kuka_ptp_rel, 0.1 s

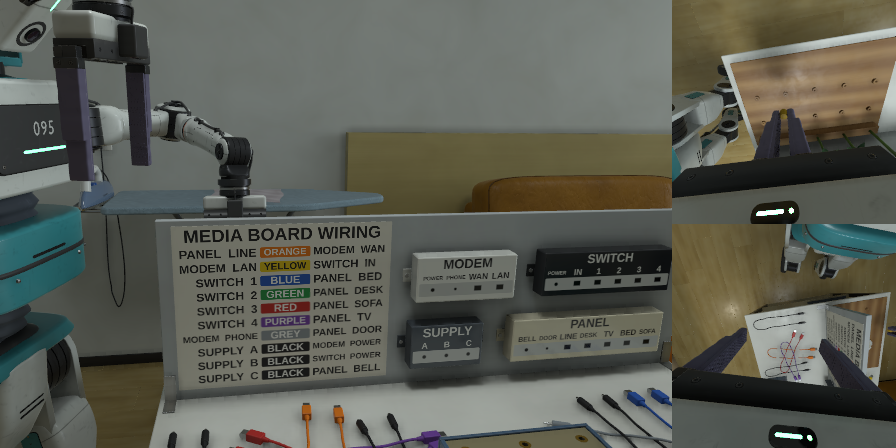R joints 141 38 -104 108 -47 97 -113, 342 -149 453, 0 0 -100, 0 100 0, 128. L joints 94 82 -105 127 88 -73 -27, 346 309 161, 5 -14 -99, 95 30 0, 13. Torso joints 401. Base. Camera 692 -777 538, -12 97 -23, 99 13 2

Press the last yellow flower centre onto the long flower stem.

L: PTP_REL {A1 5.10, A2 -1.94, A3 -1.36, A4 0.04, A5 2.95, A6 -1.95, A7 1.84}
L: GRIP(0.1)
